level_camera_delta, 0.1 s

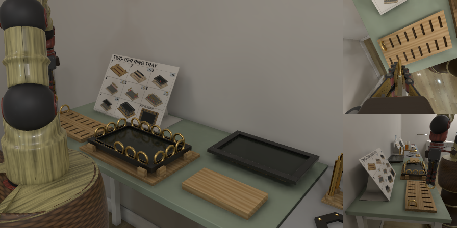R -520 503 1470, -3 100 6, 51 7 -86, 7. Base. Camera 635, 1 37 93, 100 -2 0

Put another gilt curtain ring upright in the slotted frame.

R549499452499521500493 B500500500
